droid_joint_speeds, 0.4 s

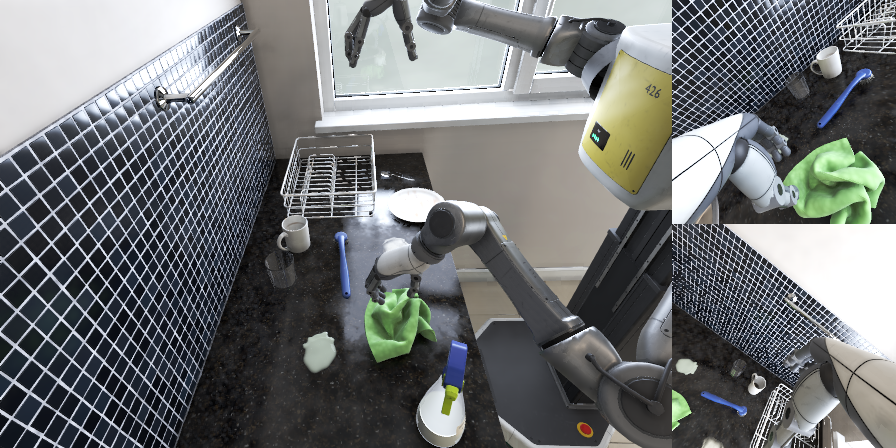R joints 93 47 -45 114 74 -111 79, 606 -76 1429, 0 0 -100, 100 0 0, 104, tips 9 -10 133, 25 112 135, 7 113 135, -11 113 131. L joints 32 44 -42 124 30 -89 55, 588 198 1021, -8 1 -100, -99 12 8, 44, tips 14 -21 134, 25 -81 135, 6 -82 136, -11 -82 131. Torso joints 861. Camera 650 690 1633, 9 -76 -64, -100 -5 -8

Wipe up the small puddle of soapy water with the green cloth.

[0.00, 0.00, 0.00, 0.00, 0.00, 0.00, 0.00, 0.00, 0.000, 0.000, 0.000, 0.000, 0.000, 0.000, 0.000, 0.000, 0.000, 0.000, 0.000, 0.000, -0.02, -0.27, -0.23, -0.30, -0.28, 0.18, 0.01, 0.56, 0.000, 0.000, 0.000, 0.000, 0.000, 0.000, 0.000, 0.000, 0.000, 0.000, 0.000, 0.000, -0.001]
